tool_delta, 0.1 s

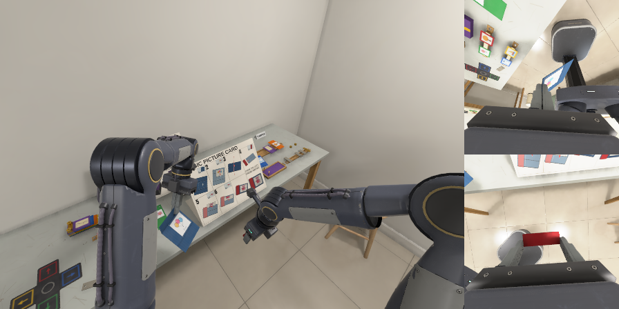R 81 617 359, -16 97 20, 80 1 60, 74. L -198 555 410, -19 85 -50, 94 0 -34, 0. Base. Camera 818, 0 61 80, 100 0 0

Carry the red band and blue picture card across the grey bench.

R527465548500500500496 L515478537480501469501 B500500500
